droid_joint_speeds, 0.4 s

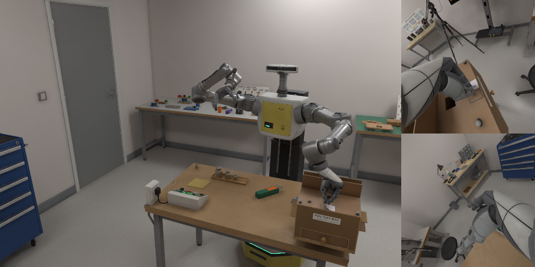R joints 90 55 -37 109 -119 91 -42, 627 -52 608, 51 73 -46, 72 -65 -23, 104, tips 9 -10 133, 25 112 135, 7 113 135, -11 113 131. L joints 84 62 -86 44 -105 93 -73, 717 553 271, 8 -10 -99, 31 -94 12, 0, tips 17 -44 134, 18 -56 135, 7 -48 68, -11 -47 60. Torso joints 699. Base. Camera 1922 867 962, -72 -62 -32, -65 76 -1

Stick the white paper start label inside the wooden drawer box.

[0.00, 0.00, 0.00, 0.00, 0.00, 0.00, 0.00, 0.00, 0.000, 0.000, 0.000, 0.000, 0.000, 0.000, 0.000, 0.000, 0.000, 0.000, 0.000, 0.000, -0.13, 0.07, 0.15, -0.05, 0.23, -0.13, -0.12, 1.00, 0.000, 0.000, 0.000, 0.000, 0.000, 0.000, 0.000, 0.000, 0.000, 0.000, 0.000, 0.000, 0.000, 0.000, 0.000, 0.000]
